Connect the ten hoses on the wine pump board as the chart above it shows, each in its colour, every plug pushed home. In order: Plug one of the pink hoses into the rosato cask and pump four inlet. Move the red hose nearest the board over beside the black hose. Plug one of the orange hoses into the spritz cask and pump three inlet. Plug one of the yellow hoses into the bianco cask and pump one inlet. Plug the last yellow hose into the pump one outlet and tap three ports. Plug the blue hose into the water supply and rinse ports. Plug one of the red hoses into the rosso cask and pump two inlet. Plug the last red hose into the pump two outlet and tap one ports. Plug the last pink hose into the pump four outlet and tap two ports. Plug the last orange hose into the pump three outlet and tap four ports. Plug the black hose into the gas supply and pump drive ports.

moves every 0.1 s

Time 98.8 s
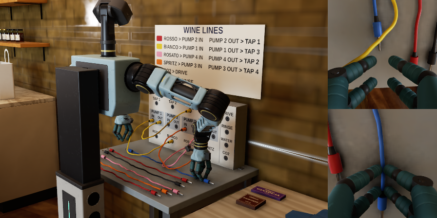C512 R540663645500600500575500567001t518493632i519509632m481510632r481491631e544569580 L445649750500600500422500437016t519516631i519484631m481484631r481516631e374566754

R481499519501499500500t500514494i500483492m500483492r500516493
R480499519t500510496i500487495m500488495r500511496
R481499519t500509496i500489495m500489495r500510496
R483499517m500489496
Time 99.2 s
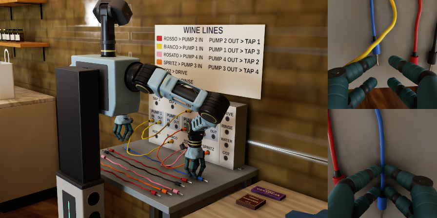C512 R534663652500600500574500567001t518492633i519510632m481510632r481491632e545572585 L445649750500600500422500437016t519516631i519484631m481484631r481516631e373566754

R485499515
R490499509
hold
R498500501
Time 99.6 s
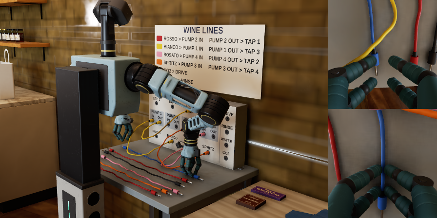C512 R530662656500600500574500567001t518493633i519510632m481510632r481491632e545575588 L444649750500600500422500437016t519516631i519484631m481484631r481516631e373566754

hold
hold
hold
L498506507500498500500t500504500i500496500m500496500r500504500
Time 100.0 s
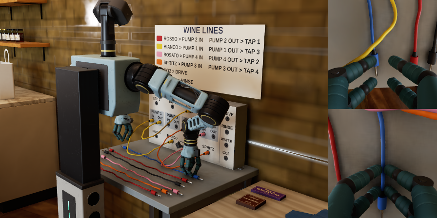C512 R530662656500600500574499567001t518493633i519510632m481510632r481491632e545575588 L444649750500600500422500437016t519516631i519484631m481484631r481516631e373566754

L496512515500496500500
L495520521500494500500
L495525521500493500500
L498528513
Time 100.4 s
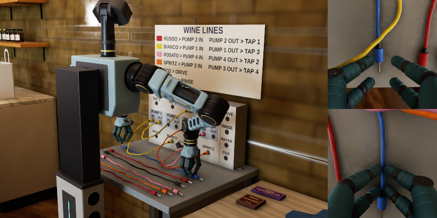C512 R530662656500600500574499567001t518493633i519510632m481510632r481491632e545575588 L443655756500600499426499433023t519520631i519481631m481481631r481519631e374567754

L503526502
L509518492
L514510484e514512502
L516504480e515510503
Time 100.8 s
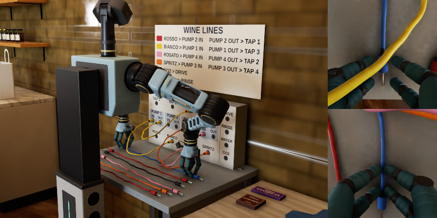C512 R530662656500600500574499567001t518493633i519510632m481510632r481491632e545575588 L446662755500600499427499431024t519520631i519480631m481480631r481520631e378572754

L517501479
L517500480
L516500482t500496500i500504500m500504500r500496500
L513501485t500496499i500506499m500505499r500495499
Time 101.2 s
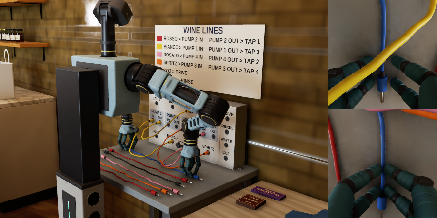C512 R530662656500600500574499567001t518493633i519510632m481510632r481491632e545575588 L451663749500600500427500431023t519519631i519481631m481481631r481519631e382575755

L510502488t500496500i500504500m500504500r500497500
L506502493t500496499i500506499m500505499r500495499
Lt499500500i500501500m500499500r500501500
Lt499500500i500499500m500499500r500500501
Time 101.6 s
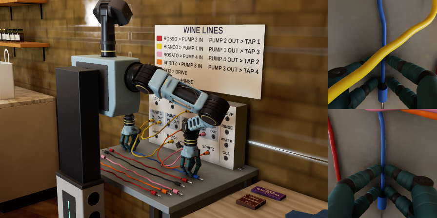C512 R530662656500600500574499567001t518493633i519510632m481510632r481491632e545575588 L454663746500600500427500432012t519515631i519486631m481486630r481514630e385577755

L499500499t500496501i500504501m500503501r500497501
hold
Lt500495500r500495500
Lt500494500i500506500m500505500r500495500
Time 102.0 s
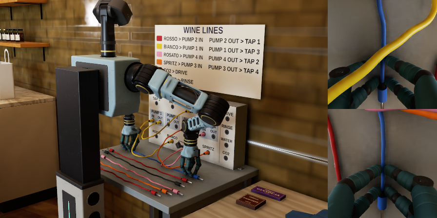C512 R530662656500600500574499567001t518493633i519510632m481510632r481491632e545575588 L454663746500600500427500432006t519511631i519489632m481488631r481512631e385577755

Lt500494500i500506500m500506500r500495500
Lt500494500i500506500r500495500
Lt500493499i500507499m500500499r500500499
Lt500496498i500505498m500504498r500496498
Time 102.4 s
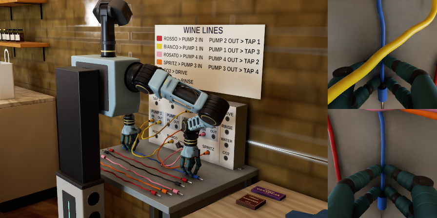C512 R530662656500600501574499567001t518493633i519510632m481510632r481491632e545575588 L454663746500600500427500432002t518508633i519490633m481489632r481510632e384577755

Lt500491496i500512495m500511496r500489496
Lt500488494i500518491m500517493r500483493
Lt500485493i500521490m500520491r500480491
hold
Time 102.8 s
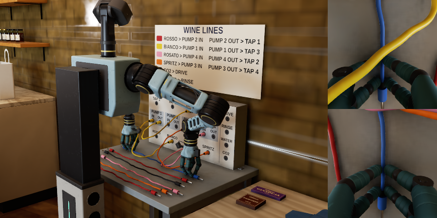C512 R530663656500600500574499567001t518493633i519510632m481510632r481491632e545575588 L454663746500600500427500432001t518508632i519491632m481490632r481510632e384577755

Li500521490
hold
hold
R499492500 L499495499
R499485499 L498487498
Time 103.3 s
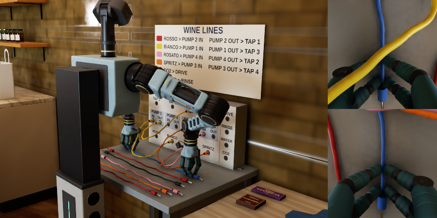C512 R530662656500600500574500567001t518493632i519510632m481510632r481491632e545575588 L454663746500600499427500432001t518508632i519491632m481490632r481510632e384577755

R496475497499499500500e503488496 L495476495500500501500t500487494i500518491m500518492r500483492
R490470492498499501500e503485493 L490469489499500502500t500490496i500513494m500513495r500488495
R481468483497500503500 L479467479497500504500t500489495i500515493m500514494r500486494
R472470475496500505500t500510496i500487495m500487495r500512496 L468468469495501506500t500488494i500517492m500516493r500484493
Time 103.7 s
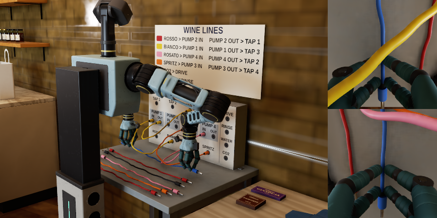C512 R528653654499600499574501568001t518493632i519510632m481510632r481491632e546570585 L451654743499600499427498432001t519508632i519491632m481490632r481510632e381573755

R466471470495499506500t500511495i500485494m500486494r500513494 L461469461493501507500t500487494i500519491m500517492r500483492
R466472470494497506500t500513495i500483493m500484493r500515494 L462470456493503508500t500486493i500520490m500519491r500481491
R474473480496491504500t500513494i500482492m500482492r500516493 L479470453495507507500i500521489m500520490
R486474493497485502500t500514493i500480490m500481490r500518491 L499470451498511505500
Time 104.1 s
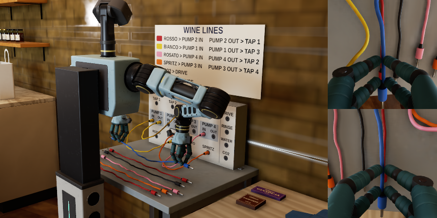C512 R517644645494600494571509570001t518493633i519510632m481510632r481491632e545566579 L440644730491599492426488434001t519508632i519491632m481490632r481510632e375567754

R498476506499480501500t500515493m500480490r500519491 L521472454500515502500i500521490
R507478514500478500500 L534475457502517501500
R511480518502477499500 L540477461503518499500e564531504
R513481519503477498500 L541478462503518499500t500487494i500518491m500517492r500483492e569527501
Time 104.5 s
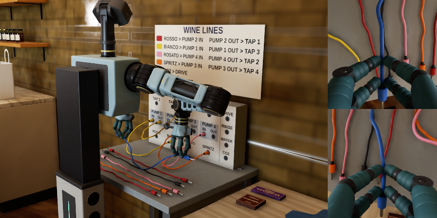C512 R518636648496600493553509584000t519493632i519510632m481510632r481491632e546565582 L449635716488599496415488448001t519508632i519491632m481490632r481510632e389577756

R512482517503477499500 L541479463503517497500t500490496i500513495m500512495r500488495e569520497
R513483515503477499500 L540479464503517497500t500491496i500512495m500511495r500489495e569511495
R513485513502477499500 L540480466503517495500e568497496
R514487510502477499500 L539480468503518494500e566485496
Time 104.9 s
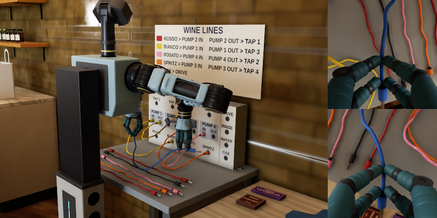C512 R523631654498600495529505596000t519493632i519510632m481510632r481491632e548564585 L463628704491600502406492466001t519508632i519491632m481490632r481510632e412581755

R515489508502477499500 L539481471503518493500m500512495e559483493
R515490505502477499500 L538481473503518492500t500490495i500515493m500513494r500487494e552480492
R515492503502477499500 L537482475502517491500t500489495i500516493m500515494r500485494e545479490
R514493500502477499500 L536483476501517490500i500514493m500513494r500487494e539480489
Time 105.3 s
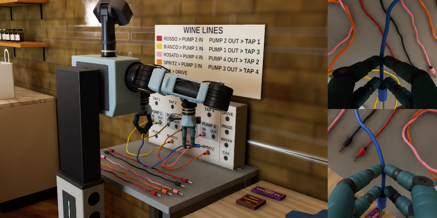C512 R528627656500600497502503600000t519493632i519510632m481510632r481491632e548562585 L476622695500600506401501486001t519508632i519491632m481490632r481510632e431575753

R514494499501476499500 L536483478500517490500i500516493m500515493r500485493
R515495498501476499500 L536483479500518490500t500487494i500518492m500517492r500483492
R515496498501476499500 L536483480500518489500t500486494i500519491m500518492r500482492
R515496498501477499500 L536483480499517489500t500485493i500521490m500520490r500480490
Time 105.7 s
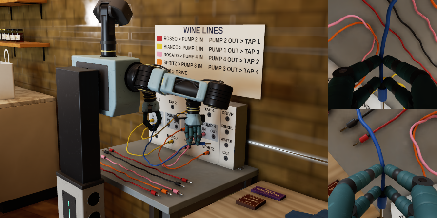C512 R534626656502600499475502597000t519493633i519510632m481510632r481491632e547560582 L489617688512599506401511506001t519508632i519491632m481490632r481510632e442571749

R516496498501477499500 L536484480499517489500
R516496498501477499500 L536484481498517489500
R518497499501477499500 L536484481497518489500
R521499502501477499500 L536484482497517489500
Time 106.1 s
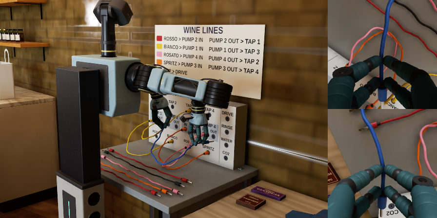C512 R540625655502600500451501587000t519493633i519510632m481510632r481491632e546558580 L502612681524597501406523525000t519508632i519491632m481490632r481510632e448568745

R526505508501478499500 L534484484497516490500
R531512515501481499500 L529486486497514491500
R533520522501487499500e508508523 L519491491497510493500
R532525526e510508530 L509495495498505496500
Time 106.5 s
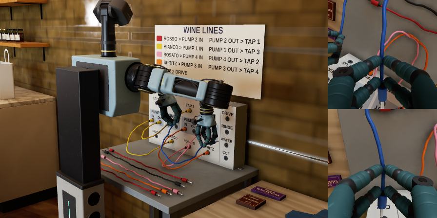C512 R549628659502600502432500574000t519493633i519510632m481510632r481491632e548560583 L512607676533594493414532539000t519508632i519491632m481490632r481510632e452566742

R526525524500498499500e508510527 L502498499t500487494i500518491m500517492r500483492
R519521519e506509523 Lt500490496i500513495m500512495r500488495
R510513511 Lt500491496i500512495m500511495r500489495
R504506505
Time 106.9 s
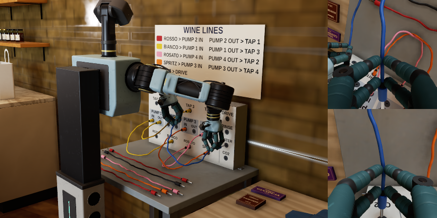C512 R557636666502600502431500572000t519493633i519510632m481510632r481491632e550562590 L513607676534594492415534540001t519508632i519491632m481490632r481510632e452566742

Li500512495r500489496
Rt500511495i500484493m500485493r500514494
Rt500509496i500489495m500489495r500510496
hold
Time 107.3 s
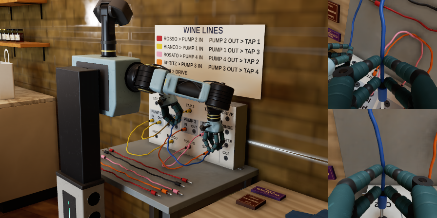C512 R558636666503600502431500572001t519493633i519510632m481510632r481491632e550563591 L513607676534594492415534540001t519508632i519491632m481490632r481510632e452566742

hold
hold
R497499500 L497499500
hold
hold
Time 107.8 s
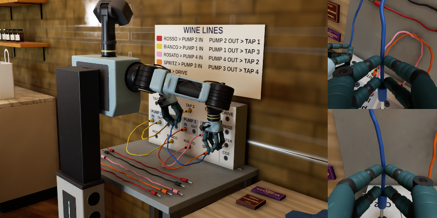C512 R558636666503600502431500572001t519493633i519510632m481510632r481491632e550563591 L513607676534594492415534540001t519508632i519491632m481490632r481510632e451566742

hold
hold
R502497503500499500500
R505496506501498501500
R507497508
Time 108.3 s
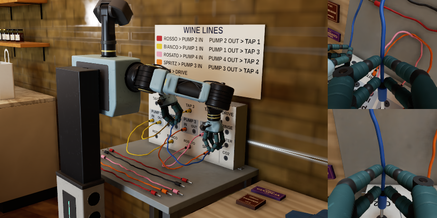C512 R558636667503600502430500572001t519493633i519510632m481510632r481491632e550563592 L513607676534594492415534540001t519508632i519491632m481490632r481510632e451566742

R507499507500498500500
R506500507
R506499507
R504499505
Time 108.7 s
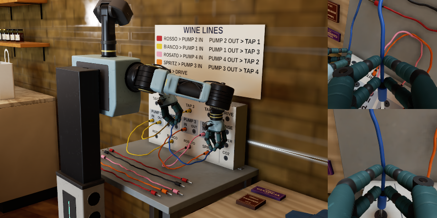C512 R561636669502600502429500571001t519493633i519510632m481510632r481491632e551563594 L513607676534594492415534540001t519508632i519491632m481490632r481510632e451566742

hold
hold
hold
R503500505
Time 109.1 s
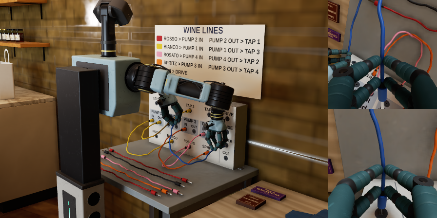C512 R562636670502600502429500571001t519493633i519510632m481510632r481491632e551563595 L513607676534594492415534540001t519508632i519491632m481490632r481510632e451566742

R508501509
R512502512i500487495m500488495r500511495
R514501514t500510495i500486494m500486494r500512494
R513501514t500511494i500484493m500485493r500514493
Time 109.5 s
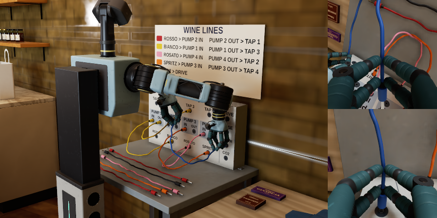C512 R564636672502600501429500570001t519493632i519510632m481510632r481490632e551564598 L512607675534594492415534540001t519508632i519491632m481490632r481510632e451566742

R515501515t500512494i500482492m500483492r500516493
R514501514t500513493i500481491m500482491r500517491
Rt500515493i500480490m500480490r500519491
hold
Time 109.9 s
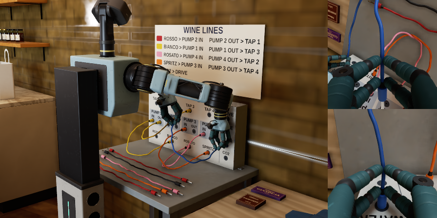C512 R566636674502600501429500571000t519493632i519510632m481510632r481490632e551565601 L512607675534594492415534540001t519508632i519491632m481490632r481510632e451566742

hold
R503500504501500500500t500514493m500481491
R500499502500500500500t500509495i500486493m500487493r500513494
R497496499t500499497i500497497m500497497r500502497
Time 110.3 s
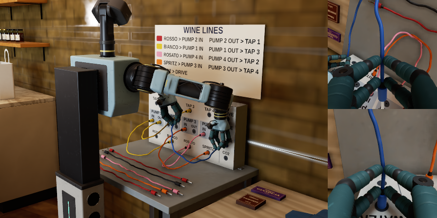C512 R566636674502600502429500570001t519493632i519510632m481510632r481490632e551565600 L513607676534594492415534540001t519508632i519491632m481490632r481510632e451567742

R493491496t500492499i500505499m500505499r500495499
R487480490500500500500t500492500i500506500m500506500r500494500 L499500501
R478471482499500501500t500493500i500507500m500507500r500494500 L498499499
R471465470499504501500t500497500i500504500m500504500r500497500 L500499496499502498500
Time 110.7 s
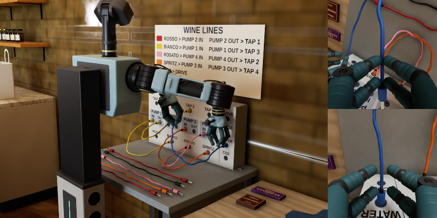C512 R562630671502600501429500571015t519485631i519515631m481515631r481485631e551562596 L513607676534594492415534540001t519508632i519491632m481490632r481510632e451567743

R467467462499508502500i500501500m500501500r500499500 L505500493498504496500
R471475459499514502500 L513502491497507494500
R477484460498519502500 L519503489495510493500
R484492464499523502500 L523504487494511492500i500513495m500512495r500489495
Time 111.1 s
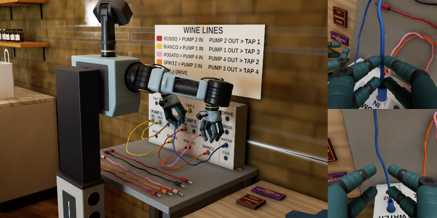C512 R553622658501600501441500581015t519484631i519516631m481516631r481484631e548558583 L518608673538591486421540545001t519508632i519491632m481490632r481510632e452568742

R487496466499524501500 L524504487494512491500t500490495i500514493m500514494r500487494
R489498467499524501500 L524504486493512491500t500489495i500516493m500515493r500485493
R490498468499524501500 L524503486493512491500t500488494i500518491m500517492r500484492
R492499469499524501500 L524503486492512491500t500486494i500519491m500518491r500482491e502506495
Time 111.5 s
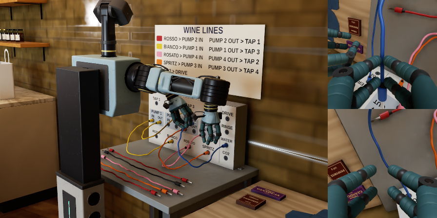C512 R550622647500600500466500594015t519484631i519515631m481516631r481484631e543555573 L527609668544586473431551552001t519508632i519491632m481490632r481510632e452571740

R494500470499524500500 L524503486492512491500t500485493i500521490m500520490r500481490e503507493
R495501471500524500500 L526505488492512492500
R495503472500524500500 L528506490493511493500
R495508472500524501500 L533510495494509494500
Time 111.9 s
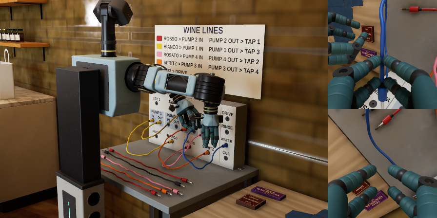C512 R549622637500600501493499600015t519484631i519515631m481516631r481484631e537551564 L536611664546580461443560556000t519508632i519491632m481490632r481510632e454573737

R495514472500524501500 L537513499495507495500
R496519473500522500500 L542518507
R495522476499519500500 L543520512498502498500
R496517483499513500500 L538519512
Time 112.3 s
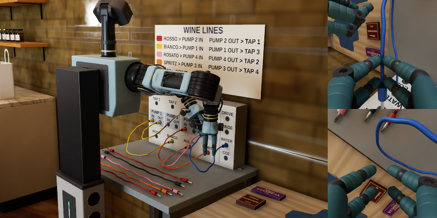C512 R548629629500600500517500599015t519484631i519515631m481516631r481484631e532548559 L550617665545577455447564556000t519508632i519491632m481490632r481510632e458575730

R497510491 L529516510
R498503497500503500500 L517510506
hold
L501501501
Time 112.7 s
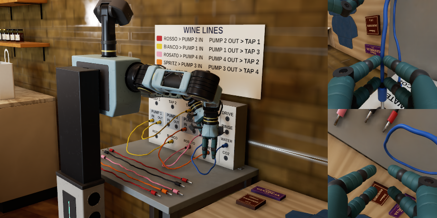C512 R548630627499600500521500598015t519484631i519515631m481516631r481484631e531548558 L556620667546577455448564556000t519508632i519491632m481490632r481510632e461576724

Lt500489495i500516493m500515493r500485493
Lt500492497i500511496m500511496r500490496
Li500511495
hold
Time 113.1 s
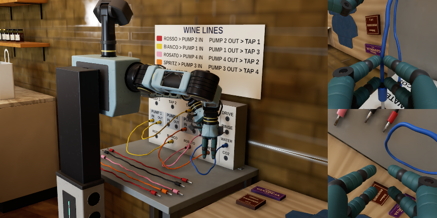C512 R548630627499600500521500598015t519484631i519515631m481516631r481484631e531548558 L556620667546577455448564556001t519508632i519491633m481490632r481510632e461576724

Li500512495
hold
hold
hold
L500498503500502500500
